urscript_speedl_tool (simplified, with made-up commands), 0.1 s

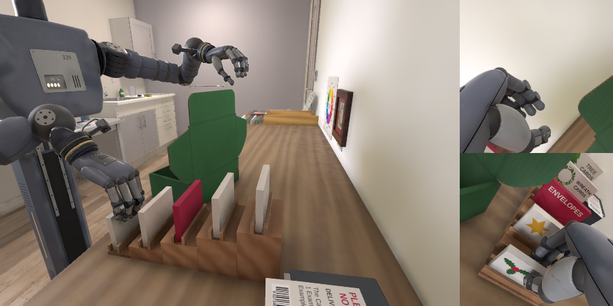R -219 259 423, 10 99 -3, 97 -10 -23, 7, tips 15 35 124, 22 57 125, 4 57 125, -13 57 122, -28 57 109. L 15 -1 744, 42 82 -39, -61 57 55, 22, tips 14 -28 124, 21 -65 126, 4 -65 126, -12 -66 122, -28 -68 109. Camera 327, -1 31 95, 100 2 0

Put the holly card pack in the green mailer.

right: speedl(in_tool([0.000, 0.003, -0.045, 0.00, 0.00, 0.00]), a=5)
right: rq_move(255)
right: set_thumb([0.000, 0.000, 0.000])
right: set_index([0.000, 0.000, 0.000])
right: set_middle([0.000, 0.000, 0.000])
right: set_ring([0.000, 0.000, 0.000])
right: set_little([0.000, 0.000, 0.000])
left: speedl(in_tool([0.000, 0.000, 0.000, 0.00, 0.00, 0.00]), a=5)
left: rq_move(197)
left: set_thumb([0.000, 0.000, 0.000])
left: set_index([0.000, 0.000, 0.000])
left: set_middle([0.000, 0.000, 0.000])
left: set_ring([0.000, 0.000, 0.000])
left: set_little([0.000, 0.000, 0.000])
